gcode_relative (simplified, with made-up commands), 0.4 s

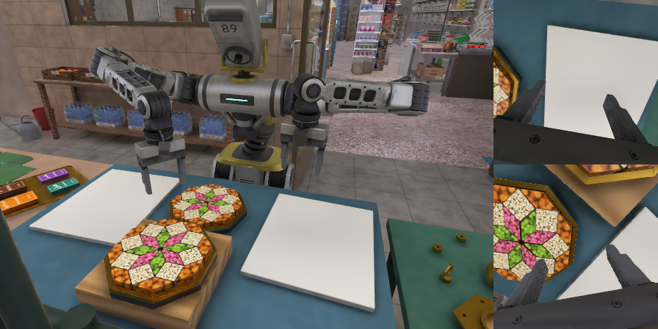R 451 -72 123, 0 1 -100, 81 -58 0, 80. L 306 253 156, 0 -1 -100, 11 99 -1, 80. Base. Camera 1028 348 518, -85 -29 -44, -32 95 0

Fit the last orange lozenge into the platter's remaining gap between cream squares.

T1 G91 G1 X-7.1 Y-49.2 Z27.0 A0.0 B0.0 C-12.8 S80.2
